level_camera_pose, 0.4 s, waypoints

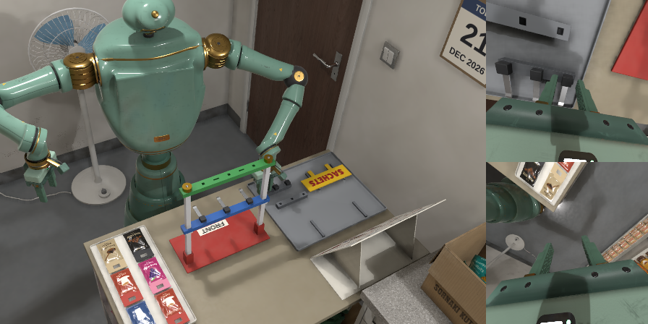R -516 1191 1043, 0 100 -1, -16 0 -99, 55. L 184 1500 1370, 2 100 -4, -86 0 -50, 36. Base. Camera 1543, 5 70 71, 100 -7 0
R371798511500600499484500401055 L546875592502600496414500450036 B500500500

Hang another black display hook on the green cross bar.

L546877592503600495414500450036
